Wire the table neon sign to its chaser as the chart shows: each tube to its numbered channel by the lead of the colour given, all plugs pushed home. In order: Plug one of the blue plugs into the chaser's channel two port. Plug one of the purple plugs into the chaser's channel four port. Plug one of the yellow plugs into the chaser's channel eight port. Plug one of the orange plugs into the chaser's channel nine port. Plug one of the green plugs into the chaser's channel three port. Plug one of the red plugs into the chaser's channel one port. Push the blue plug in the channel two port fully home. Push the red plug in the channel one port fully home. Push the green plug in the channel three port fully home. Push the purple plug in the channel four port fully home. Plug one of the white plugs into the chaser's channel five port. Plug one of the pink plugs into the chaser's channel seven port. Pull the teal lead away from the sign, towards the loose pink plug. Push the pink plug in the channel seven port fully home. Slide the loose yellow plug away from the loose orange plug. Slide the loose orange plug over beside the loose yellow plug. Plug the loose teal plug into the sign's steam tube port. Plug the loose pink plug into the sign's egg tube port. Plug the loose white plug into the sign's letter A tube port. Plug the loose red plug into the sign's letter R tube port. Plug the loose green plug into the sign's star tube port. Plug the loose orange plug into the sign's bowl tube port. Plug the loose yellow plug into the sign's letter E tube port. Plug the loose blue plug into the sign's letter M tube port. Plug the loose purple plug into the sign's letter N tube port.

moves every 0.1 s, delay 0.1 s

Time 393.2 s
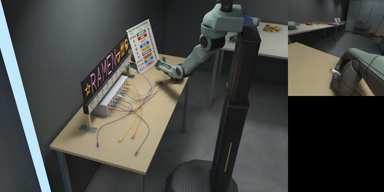C536 R572865815513587548598497479001t523540629i524567631m508552590r486548580e571788719

Rm500500496
Rt500506498i501494498m500500496r500500497
Rm500500496r500500497
Rt501506499m500500496r500500497
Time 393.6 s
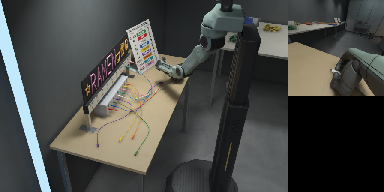C536 R572865815513587547598497479000t523541627i525566629m508552585r486548575e571788719

Rt501507498m500500496r500501497
Ri501494497m500500496r500501497
Rm500500496r500501497
R500499499
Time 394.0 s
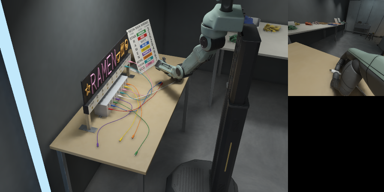C536 R572865815513587547598497479000t523541627i525566630m508552579r486549571e571788719

R499496497m500501498r500501497
R498492493t501505499i501495498
R496489488500499500500t501503500i501497499m500502499r500501498
R492488478500496499500m500501500r500501500
